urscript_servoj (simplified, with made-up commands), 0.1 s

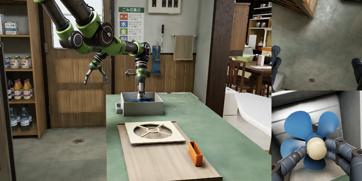R joints -35 41 42 -16 -107 -33, 574 104 87, 8 17 -98, 39 90 19, 30, tips 0 -25 146, 12 23 147, -12 22 146. L joints 41 32 52 -27 -114 -45, 442 593 67, 0 0 -100, -100 0 0, 126, tips 0 75 145, 12 -74 147, -12 -74 147. Torso joints 719. Base. Camera 65 -1089 427, 36 90 -24, 93 -37 2
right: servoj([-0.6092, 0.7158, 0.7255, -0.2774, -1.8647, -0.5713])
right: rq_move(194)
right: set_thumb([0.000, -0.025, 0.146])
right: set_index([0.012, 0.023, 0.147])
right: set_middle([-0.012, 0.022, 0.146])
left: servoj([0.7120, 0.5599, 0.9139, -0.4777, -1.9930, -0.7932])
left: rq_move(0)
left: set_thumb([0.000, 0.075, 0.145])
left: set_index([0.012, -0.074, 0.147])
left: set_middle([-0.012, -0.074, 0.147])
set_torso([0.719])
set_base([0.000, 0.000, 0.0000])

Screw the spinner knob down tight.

right: servoj([-0.5870, 0.7446, 0.6719, -0.0424, -1.9159, -0.0829])
right: rq_move(229)
right: set_thumb([0.000, -0.013, 0.141])
right: set_index([0.012, 0.014, 0.144])
right: set_middle([-0.012, 0.015, 0.144])
left: servoj([0.7123, 0.5608, 0.9123, -0.4775, -1.9923, -0.7931])
set_base([0.000, 0.000, 0.0003])
